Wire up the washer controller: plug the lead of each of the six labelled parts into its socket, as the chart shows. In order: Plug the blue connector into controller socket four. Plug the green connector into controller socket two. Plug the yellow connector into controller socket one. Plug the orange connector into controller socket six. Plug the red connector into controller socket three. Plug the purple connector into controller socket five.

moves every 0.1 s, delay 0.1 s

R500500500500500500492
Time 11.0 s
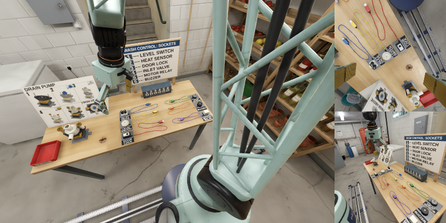C554 R433615350475597500460489409176e508444295

R501503504
R502507510500501501460
R503511517502501503500
R504513521505499505460
R505513522508497505467
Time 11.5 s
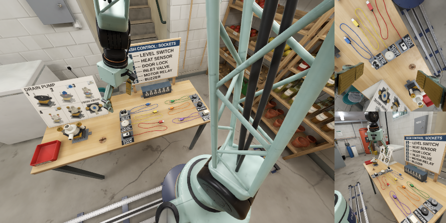C554 R434619357472596502460490409131e507446301

R504513520510496505460
R504512518512496503472
R505511518514495500462
R505510517514495498500
R504511518514494496462
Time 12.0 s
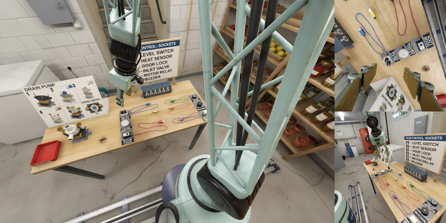C554 R436625367467593518469508405065e505447304

R504511517514494494500
R503510514512495493500
R504509513511495492493
R504509515510495490500
R504510515510495488500
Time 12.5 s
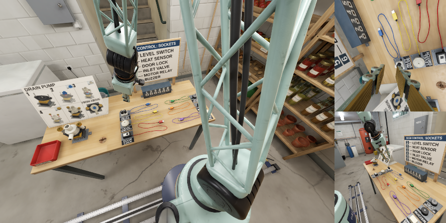C554 R438630375475591534482530406034e498450306

R505512516510494485500
R504513518510493483500
R504512518508494482500
R504510518507495482500
R504512517505495481500
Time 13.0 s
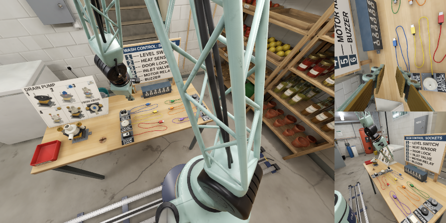C554 R441637385497589545504545411034e485457311

R504511517503496481500
R503512517500497481500
R504513516497497481500
R504515515495498482500
R503516514493499483500
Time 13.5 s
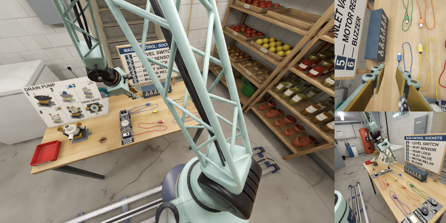C554 R443644393524588542524536410034e469468320

R503517512490500484500
R503518511488500486500
R504522509486501489500
R503527508485501492500
R503526506489501494500
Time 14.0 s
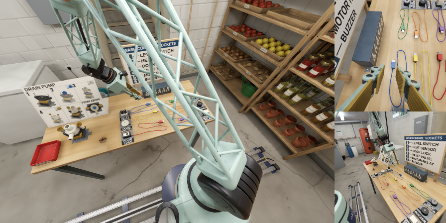C554 R445655399545587520530506405034e458485336

R503522504494501497500
R501514501498500499500
hold
R500500500
hold
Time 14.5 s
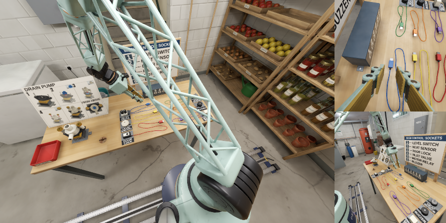C554 R446661400548587514529499404034e455492342

hold
R503505501
R507513501
R512523502
R516529503501501500500
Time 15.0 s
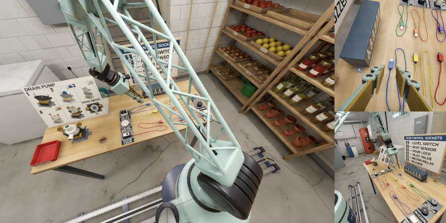C554 R449667400548587514529500404034e455494344

R516529504
R512523503
R508515502
R505509502
R503504501
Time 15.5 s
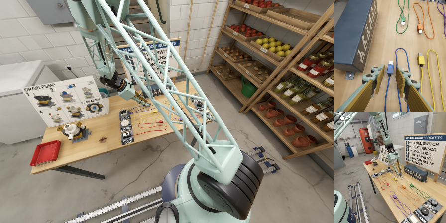C554 R455678402548586514528500404034e453500350

R501502500500500501500
hold
R500501500500500500466
hold
hold
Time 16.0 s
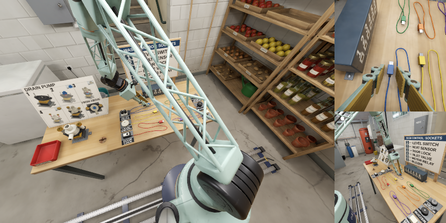C554 R455678402548587514528500404034e454500350

hold
hold
hold
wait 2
R501493500
R501486500500498500500
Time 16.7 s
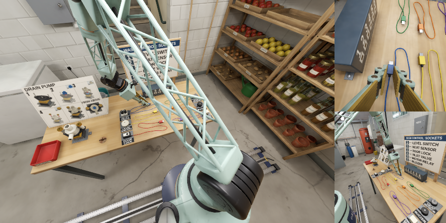C554 R455678402548587514528500404017e454500350

R501478500500493500500
R501475501500488500500
R504478501500485500500
R507483502500483500500
R510488502500482499500
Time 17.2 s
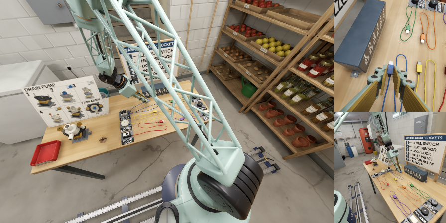C554 R456667402543587523546501411017e460488342

R512490502500482499500
R514493503500482499500
R516496503500483500500
R516498503500483500500
R516499503500482500500
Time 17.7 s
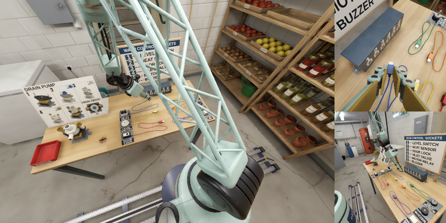C554 R464663404533587537573500432017e468480339

R515500503500482500500
R516500503500482500500
R516500503500483500500
R516499503500483500500
R515499502500483500500
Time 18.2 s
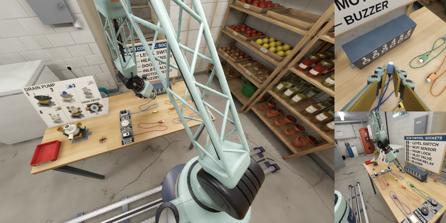C554 R472663405520587546592500460017e478476341

R515499503500483500500
R515500503500483500500
R515500503500483500500
R515500503500483501500
R515500503500482501500
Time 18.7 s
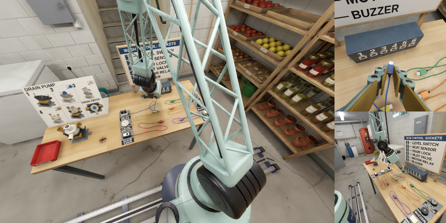C554 R481663407505587550600499492017e490473347

R516500503500482500500
R516500504500482500500
R514506508499483501500
R512514514499485501500
R506518516500490501500
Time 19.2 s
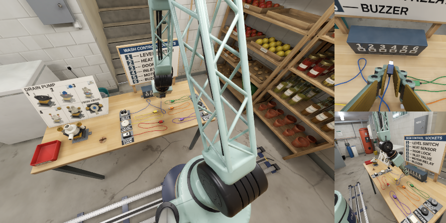C554 R489664409489587548597499524017e505475357

R500515513
R498508507
R499504502
hold
hold
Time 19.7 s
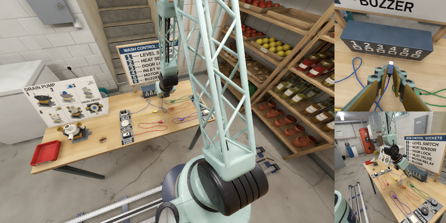C554 R489670414485587548595500530017e506479362

R498499505
R496499510500500499500
R496500512
R496499511
R497499509
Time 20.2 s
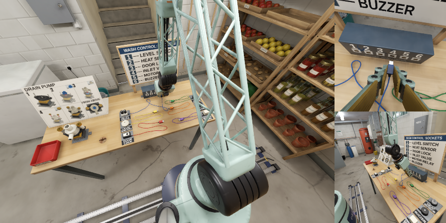C554 R488670418486587547595499530017e506480362

R498499507
R498500506
R498500507
R497500509
R497500510
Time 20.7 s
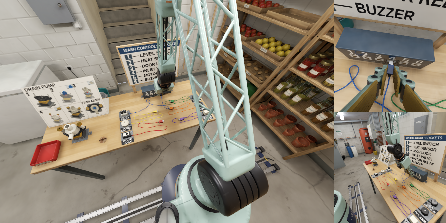C554 R487670422486587547595499530017e506480363

R496500511
R496500511
R496500511
hold
hold
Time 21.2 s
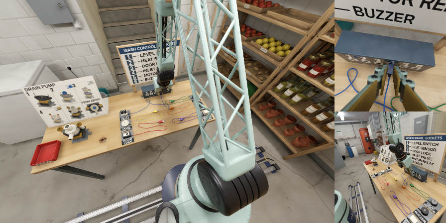C554 R486670424487588546595499530017e506480363

hold
R499500503
R500500499
R500500498
hold
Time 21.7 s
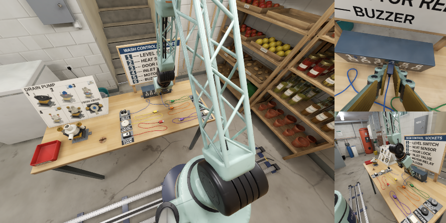C554 R486670424485586548595499530017e505481364

hold
R500500500
R500501500501500501510
R499501501501500500509
R499500501
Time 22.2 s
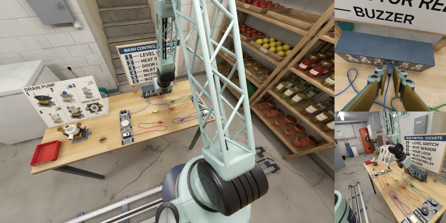C554 R486670424485586549595499530017e505481364

hold
hold
hold
R502494496
R504487492500499500500
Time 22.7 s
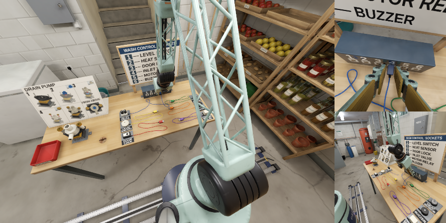C554 R486670424486586549595499530026e506480363

R510480487500495501500
R515479487499490500503
R517484489499485500500
R516492493499482501505
R516498497499480501500
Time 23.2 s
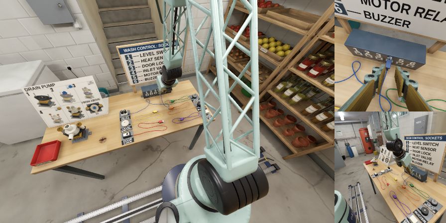C554 R492660418478586546589498545031e519472358

R516499497499480501503
R516499497499481501500
R516500497499481501500
R516500497499481500500
R516501497499482500500
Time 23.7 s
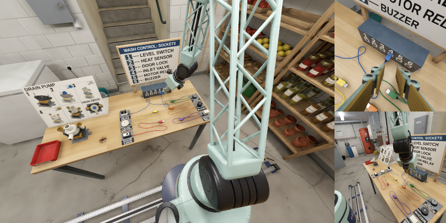C554 R501660416463586535567499574034e536472360

R516501497499482501500
R516500498499482501500
R517500497499481500500
R516499497499481500500
R517500497499481500500
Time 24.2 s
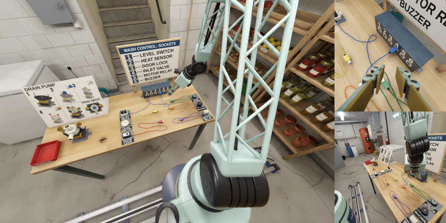C554 R510659415454587520538499592034e549474363

R517501497499481500500
R516502497499481500500
R516504498499481499500
R515508498500481499500
R513512497500482500500
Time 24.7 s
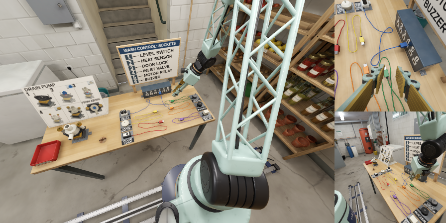C554 R519660414450587502504500600034e557479368

R510516498499487500500
R506516499499493499500
R502511499500497499500
R500505500
hold
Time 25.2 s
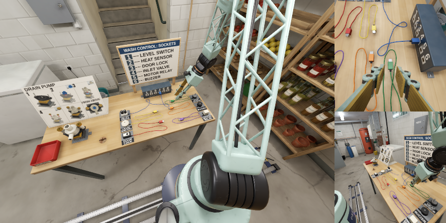C554 R522667413451587493486500599034e559485374

hold
R495506501500496500500
R491513502500491500500
R487521501500489500500
R487522498500491500500
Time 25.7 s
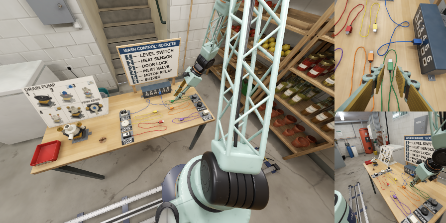C554 R520671413452587489478500598034e556490379

R490518498
R494511499501499500500
hold
R500501500
hold
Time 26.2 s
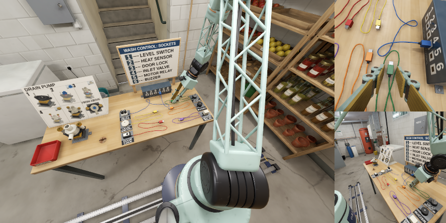C554 R516678412453587486472500596034e553494383

R500500500500500500466
R500500500
hold
hold
hold
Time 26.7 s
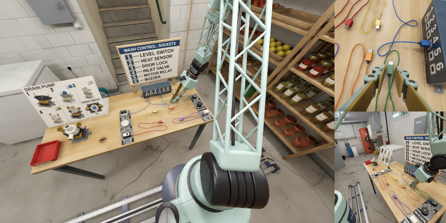C554 R516678412453587486472500596018e553494383

hold
hold
hold
R500492500
R499484500500501500500
R498475499500507499500
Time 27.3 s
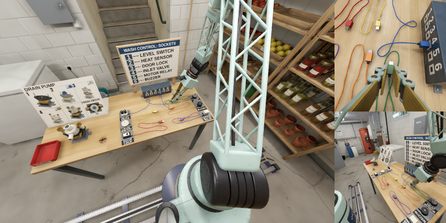C554 R516674413452587487472500596017e553491381

R496472499500514500500
R492475498500517500500
R487482499500518501500
R482490498499519501500
R481494498500519501500
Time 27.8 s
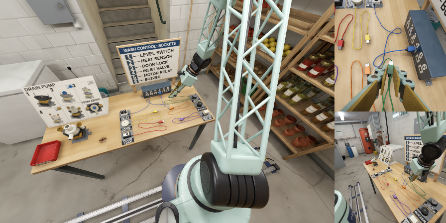C554 R510663412451587501504500600017e550479369

R480497498500519501500
R480498497500519500500
R480499497501519500500
R480499497501518500500
R481499497500518500500
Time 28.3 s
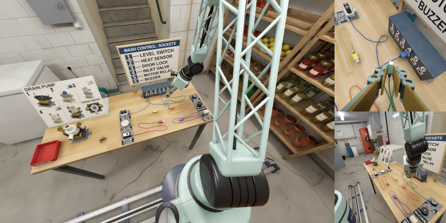C554 R499662410455587519539500592017e539475364

R481500497500517500500
R481500497500517500500
R482499497501517500500
R481499497501518500500
R481499498501518500500
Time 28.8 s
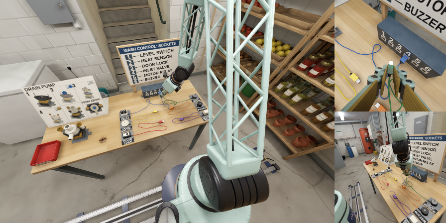C554 R489662409463587533566500575017e525473360

R480500497500518500500
R480499497500519500500
R480499497500520499500
R480500497501519499500
R478504500501518499500
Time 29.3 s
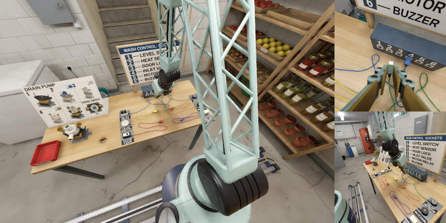C554 R479662407476587543588501547017e506472353

R477511505501517499500
R479516510500513499500
R487516512
R495512510
R499505505501500501500
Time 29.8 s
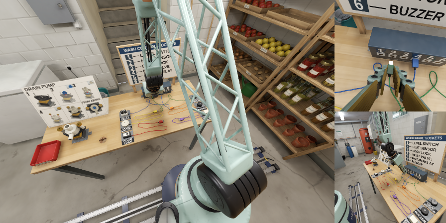C554 R470669411486587546595499530017e491479355

hold
R501500500
hold
hold
R499500503499501500500
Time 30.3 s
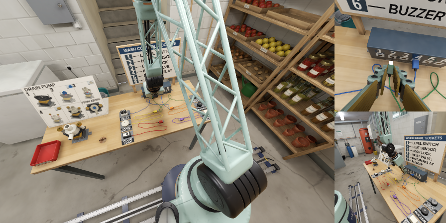C554 R470670412485587547595500530017e491480356

R498500506
R498500507
R498500507
R498500507
R498500507
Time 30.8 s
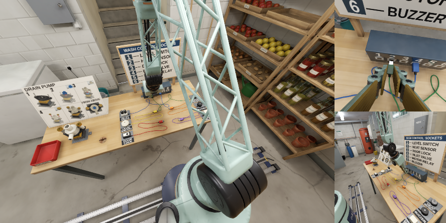C554 R469670415486587546596500529017e492480356

R498500508
R497500510
R496500511
R496500511
R496500511
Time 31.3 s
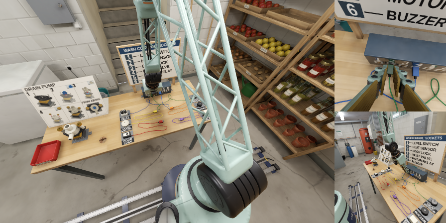C554 R468670419486588545596500529017e492480357

hold
hold
hold
R499500503
R500500499
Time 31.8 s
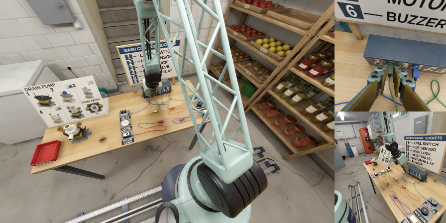C554 R468670419486588545596500529017e492480357

R500500498
hold
hold
R500500499500500501500
R500501500501499501510
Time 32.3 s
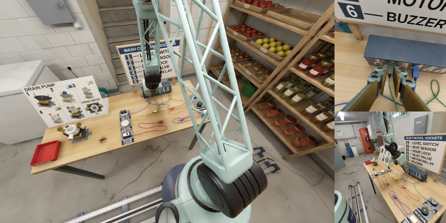C554 R468670418485587547596501529017e492481357

R500500501500500500509
hold
hold
hold
hold
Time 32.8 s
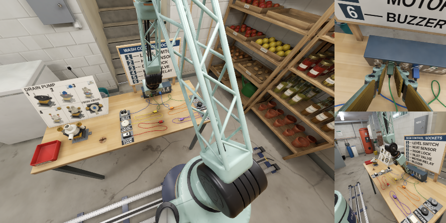C554 R468670419485587547596501529026e492481357

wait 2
R501494496
R502487492
R503481484500505500500
R502480480500510500503
R501485480500515499500
